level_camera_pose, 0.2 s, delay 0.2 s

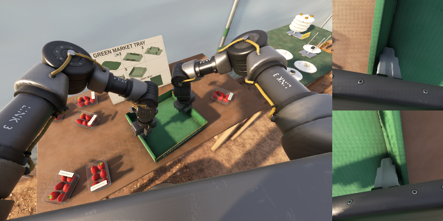R 114 638 458, 19 97 14, 79 -24 57, 0. L -119 635 290, -19 97 -13, 79 23 56, 0. Base. Camera 659, 0 82 58, 100 0 0
R528659365519597514579476557000 L470659322481597487579523556000 B500500500

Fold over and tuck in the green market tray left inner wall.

R531662366521597515579474556000 L475654326483598487579521557000
